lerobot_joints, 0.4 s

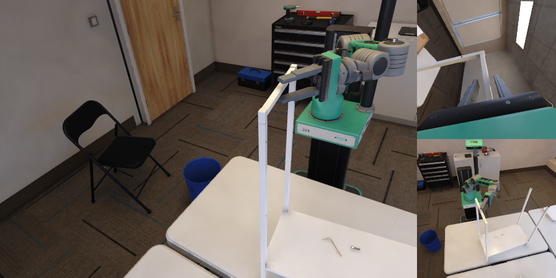R joints -31 34 3 45 64 3 -97, 769 72 701, 84 -54 0, 0 0 100, 42. Torso joints 541. Camera 1398 333 1050, -63 -52 -58, -57 82 -11
{"j1.pos": -31.1, "j2.pos": 33.9, "j3.pos": 3.1, "j4.pos": 45.4, "j5.pos": 64.2, "j6.pos": 3.2, "j7.pos": -96.7, "grip.pos": 38, "t1.pos": 540.7}

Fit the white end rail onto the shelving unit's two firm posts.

{"j1.pos": -32.1, "j2.pos": 34.3, "j3.pos": 2.8, "j4.pos": 44.9, "j5.pos": 65.3, "j6.pos": 3.8, "j7.pos": -97.5, "grip.pos": 77, "t1.pos": 540.7}
